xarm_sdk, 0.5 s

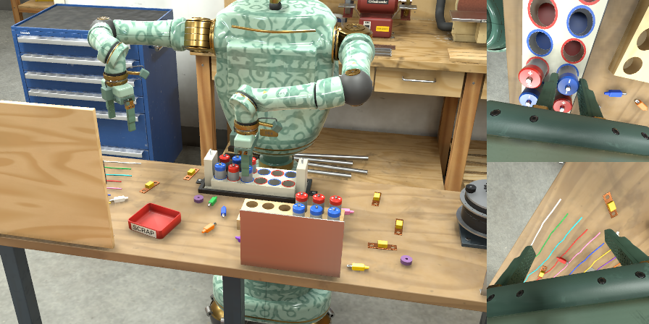R 348 -411 178, 0 0 -100, 62 78 0, 110. L 390 -21 78, 0 0 -100, 100 0 0, 31. Base. Camera 1828 294 917, -85 -19 -49, -21 98 -1
right.set_servo_cartesian([348.3, -411.2, 177.5, 180.0, -0.2, 141.7])
right.set_gripper_position(850)
left.set_servo_cartesian([390.0, -21.4, 78.4, 179.7, 0.0, 89.8])
left.set_gripper_position(241)
base.move(0.0, 0.0, 0.0)

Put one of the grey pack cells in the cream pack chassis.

right.set_servo_cartesian([348.3, -411.1, 177.6, 180.0, -0.2, 141.7])
left.set_servo_cartesian([389.7, -20.9, 76.2, 179.7, 0.0, 89.8])
left.set_gripper_position(357)
